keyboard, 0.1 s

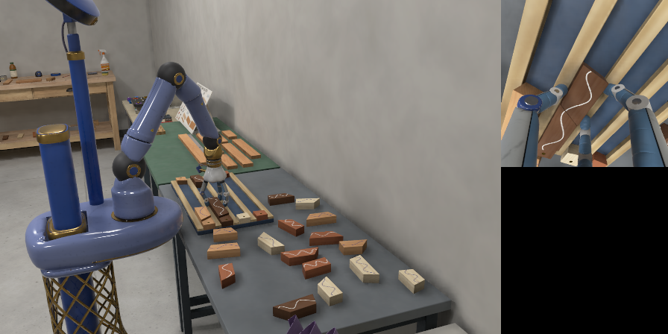R -161 757 1848, 1 100 1, 95 -1 32, 63, tips 0 -38 151, 35 21 151, -33 21 151. Base. Camera 807, -1 32 95, 100 3 0

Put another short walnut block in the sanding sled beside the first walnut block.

> r5 z6 thumb 0 -1 -1 middle -1 1 -1
